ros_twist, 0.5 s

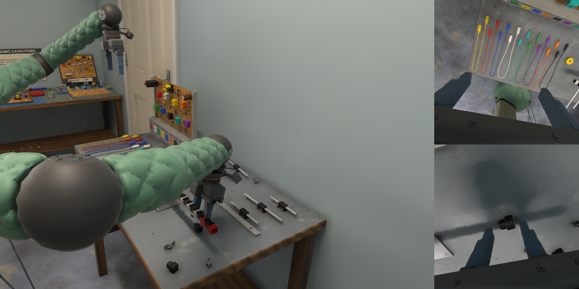R 770 -85 42, -22 -9 -97, 39 -92 0, 43. L 491 535 368, 0 0 -100, 47 -88 0, 110. Camera 674 -834 577, 17 91 -38, 98 -17 3

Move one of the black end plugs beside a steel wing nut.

right_twist: {linear: {x: -0.009, y: -0.004, z: -0.044}, angular: {x: 0.00, y: 0.00, z: 0.00}}
right_gripper: {position: 0.043}
left_twist: {linear: {x: 0.000, y: 0.000, z: 0.000}, angular: {x: 0.00, y: 0.00, z: 0.00}}
left_gripper: {position: 0.110}
